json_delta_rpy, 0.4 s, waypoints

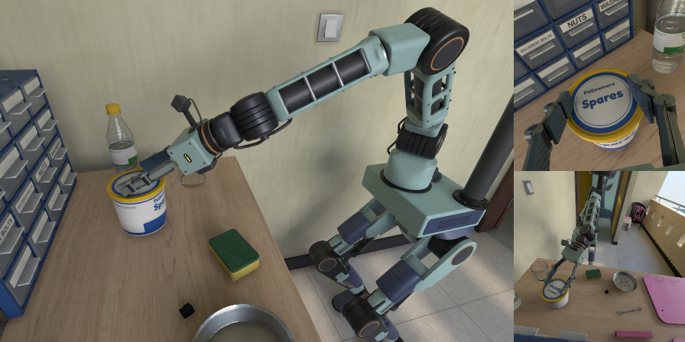R 783 35 1010, 77 -35 -53, -41 -91 0, 80. Camera 701 582 1343, -26 -81 -53, -96 28 4

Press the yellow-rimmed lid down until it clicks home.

{"arm": {"position": {"x": -3.8, "y": 2.4, "z": 23.0}, "rotation": {"roll": 0.6, "pitch": 1.3, "yaw": -0.2}, "grip": 0.75}}
